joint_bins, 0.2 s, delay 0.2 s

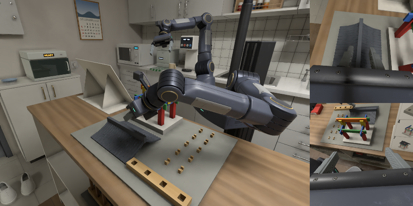R joints -33 -4 -24 105 25 59 123, 411 -108 1202, 29 70 -66, 83 -53 -19, 110. L joints 64 74 100 75 115 -70 -43, 606 336 1008, 47 -58 -66, -77 -63 0, 37. Torso joints 528. Base. Camera 610 846 1269, -16 -91 -38, -99 17 1

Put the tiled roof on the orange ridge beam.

128 128 128 128 128 128 128 255 128 128 128 128 128 128 128 85 128 128 128 128
